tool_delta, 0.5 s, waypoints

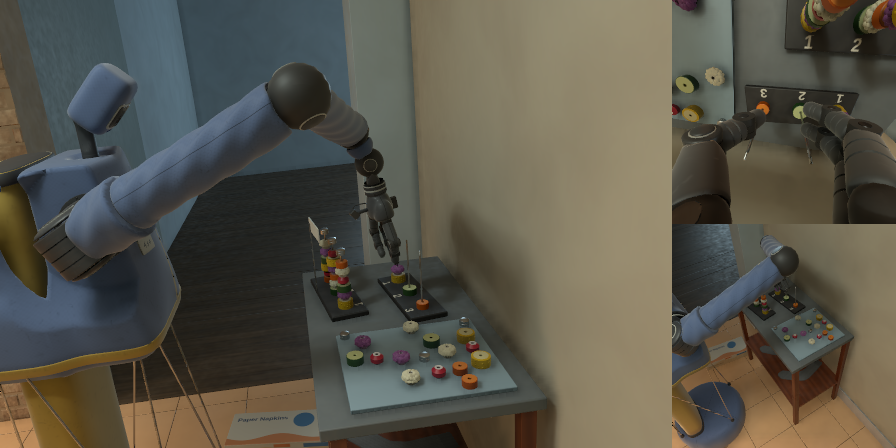R 98 560 1441, 15 99 3, -24 1 97, 47, tips 0 -36 177, 15 34 179, -15 34 178. Base. Camera 736, -3 31 95, 100 9 0

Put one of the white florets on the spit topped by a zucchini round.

R526335593500501500500i500499500m500500500 B500500500
